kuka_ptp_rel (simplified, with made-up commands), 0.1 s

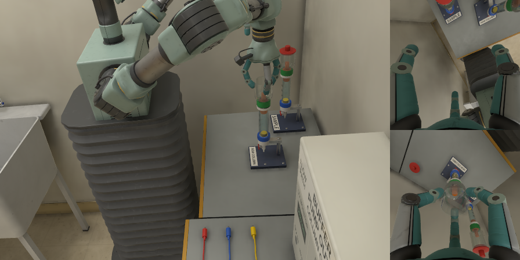R joints 134 26 -122 100 -80 91 117, 471 -136 295, 0 0 -100, -6 100 0, 48, tips 0 -33 146, 28 16 146, -28 15 146. L joints 130 23 -97 88 -98 125 -68, 447 96 409, 0 0 -100, 0 -100 0, 142, tips 0 82 147, 71 -41 147, -71 -41 147. Torso joints 435. Base. Camera 306 -1057 844, -5 80 -60, 99 -3 -12

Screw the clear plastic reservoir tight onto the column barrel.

R: PTP_REL {A1 0.42, A2 -0.26, A3 -0.65, A4 -0.16, A5 0.74, A6 -0.39, A7 10.15}
R: GRIP(33.5)
